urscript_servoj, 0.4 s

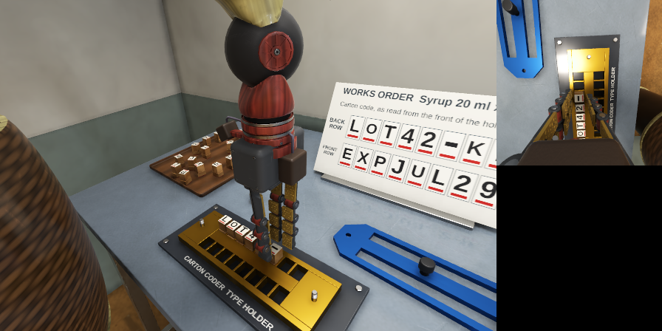R joints 56 21 48 99 0 12 58, 273 -361 60, 0 0 -100, -91 41 1, 30. Torso joints 413. Base. Camera -24 -451 370, 81 33 -49, 32 -94 -9
servoj([0.9794, 0.3670, 0.8400, 1.7204, 0.0018, 0.2160, 1.0067])
rq_move(197)
set_torso([0.413])
set_base([0.000, 0.000, 0.0000])

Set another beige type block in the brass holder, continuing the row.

servoj([0.8461, 0.3072, 0.8070, 1.7512, -0.0037, 0.2780, 1.2470])
